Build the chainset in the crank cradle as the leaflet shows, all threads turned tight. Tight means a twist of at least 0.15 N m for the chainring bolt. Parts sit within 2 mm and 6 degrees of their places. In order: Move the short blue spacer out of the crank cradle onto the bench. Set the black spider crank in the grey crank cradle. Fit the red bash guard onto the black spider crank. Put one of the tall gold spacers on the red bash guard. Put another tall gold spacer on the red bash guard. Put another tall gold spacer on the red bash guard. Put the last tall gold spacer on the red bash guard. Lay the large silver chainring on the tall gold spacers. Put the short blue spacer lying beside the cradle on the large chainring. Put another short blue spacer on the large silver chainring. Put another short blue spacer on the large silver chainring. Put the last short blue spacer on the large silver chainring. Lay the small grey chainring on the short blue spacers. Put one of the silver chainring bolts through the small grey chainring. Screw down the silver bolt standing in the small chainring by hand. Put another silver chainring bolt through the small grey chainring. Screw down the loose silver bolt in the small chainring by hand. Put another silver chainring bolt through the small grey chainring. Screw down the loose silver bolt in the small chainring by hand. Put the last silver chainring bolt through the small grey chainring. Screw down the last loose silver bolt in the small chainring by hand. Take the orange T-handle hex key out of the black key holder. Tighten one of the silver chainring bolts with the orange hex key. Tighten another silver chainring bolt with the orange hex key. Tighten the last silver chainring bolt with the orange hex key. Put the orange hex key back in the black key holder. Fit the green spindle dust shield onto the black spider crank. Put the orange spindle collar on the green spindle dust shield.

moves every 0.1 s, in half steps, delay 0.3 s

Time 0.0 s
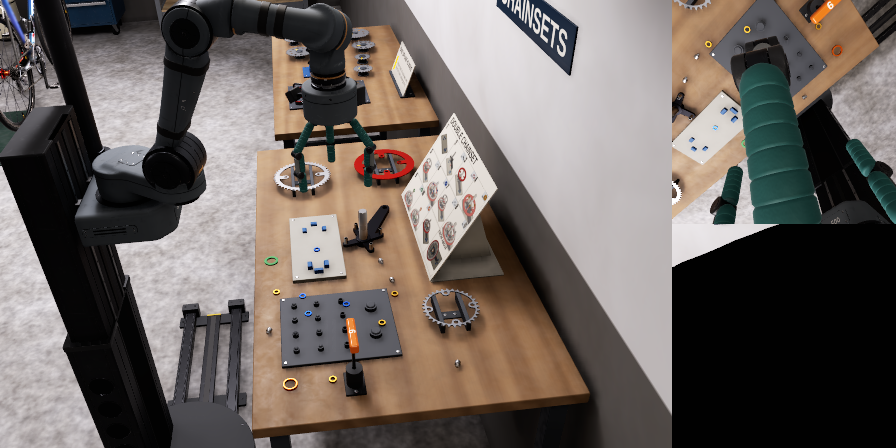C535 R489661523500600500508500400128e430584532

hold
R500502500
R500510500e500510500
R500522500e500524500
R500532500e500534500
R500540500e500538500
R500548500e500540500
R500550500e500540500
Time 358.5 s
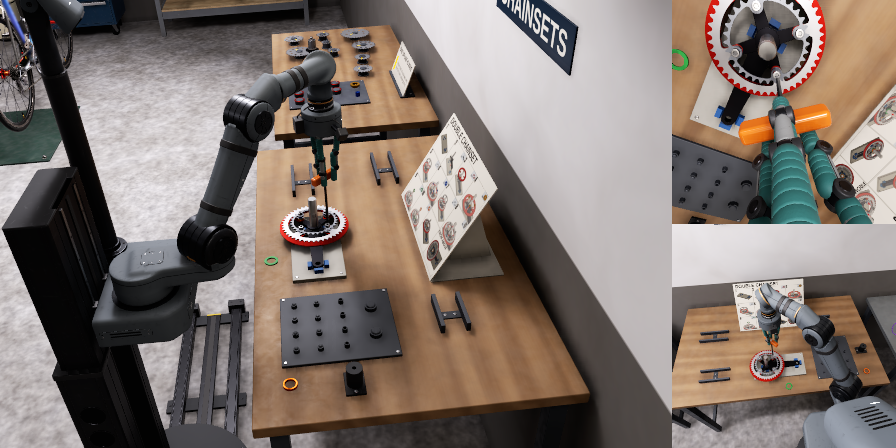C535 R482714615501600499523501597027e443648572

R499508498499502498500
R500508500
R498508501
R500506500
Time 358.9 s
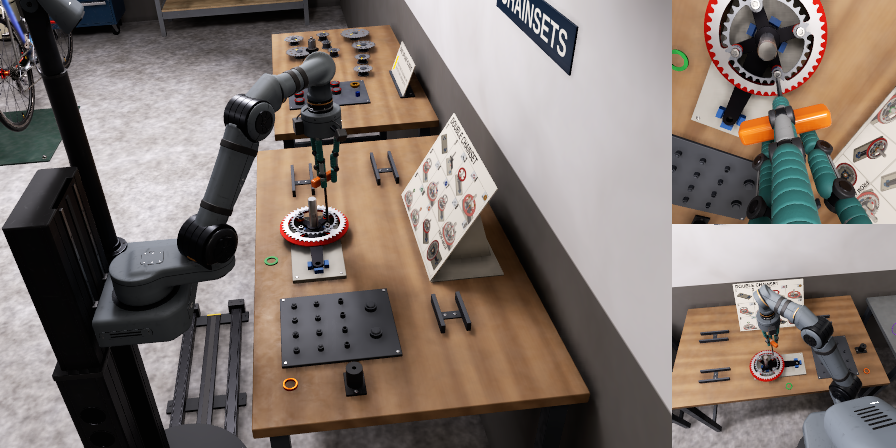C535 R482716615501600497526503597027e443648572

R502504499
R500504500
R500506500
R500500500
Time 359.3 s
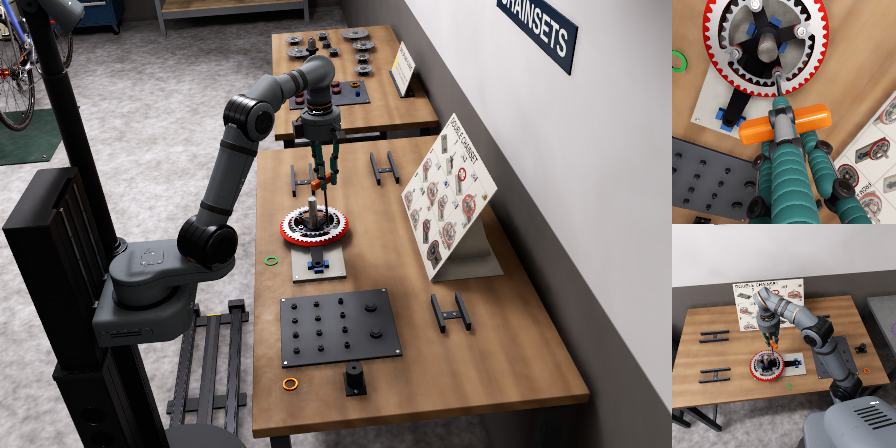C535 R482717615501600497526503597027e443648572

hold
hold
hold
hold
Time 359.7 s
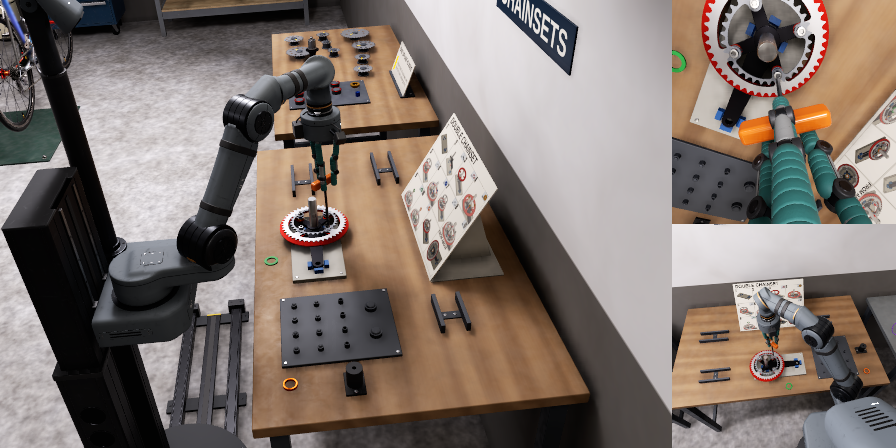C535 R482717615501600497526503597027e443648572

hold
R500498500500494500500
R500498500500488500500
R500498500500488500500
R501498502503488500500
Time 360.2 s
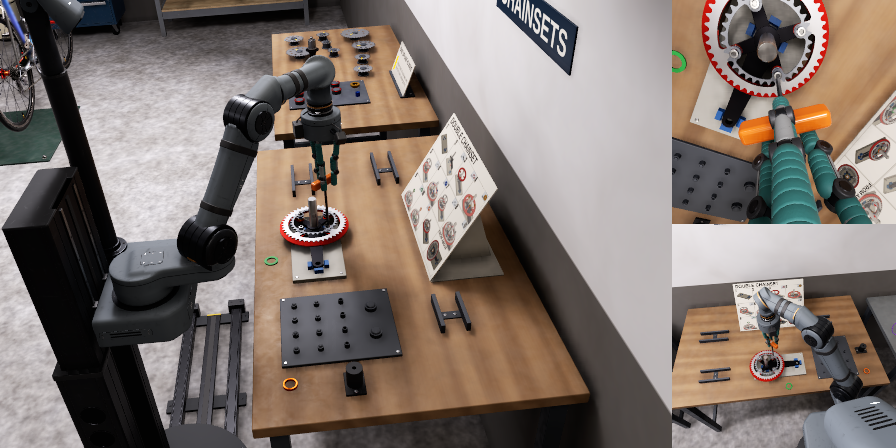C535 R482717615501600497525503597027e443648572

hold
R500498500
hold
hold
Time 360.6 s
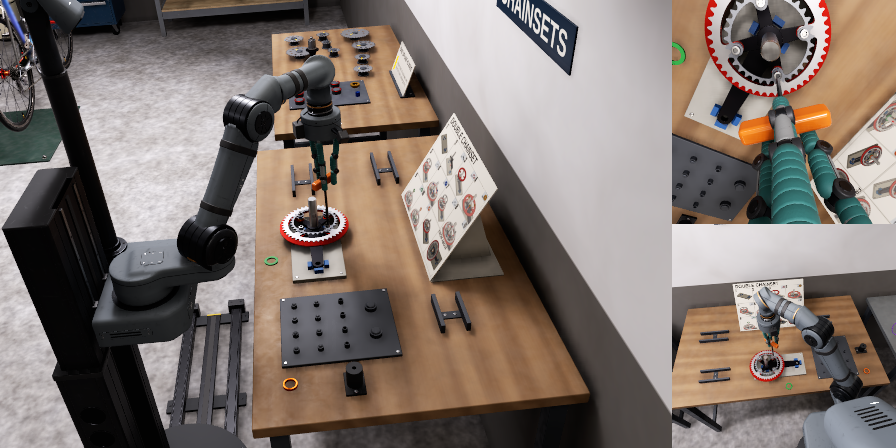C535 R482717615501600498516502599027e443648572

hold
R500502500
hold
R500504500
hold
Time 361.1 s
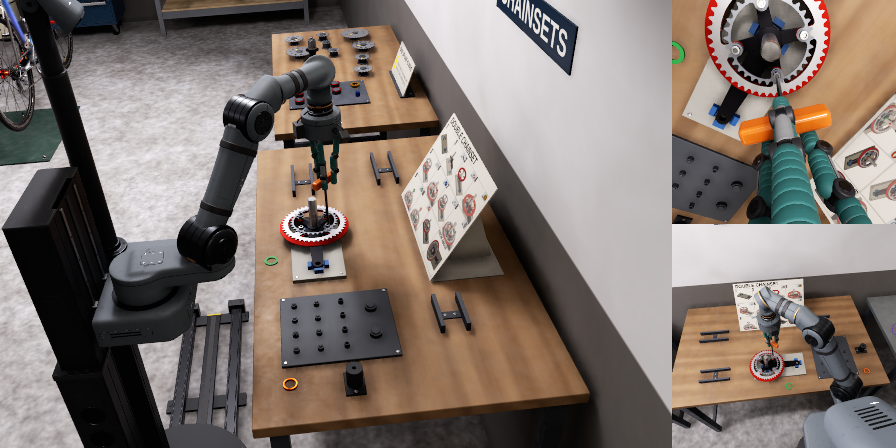C535 R482717615501600498516502599027e443648572

R499502498
R500500500
hold
hold
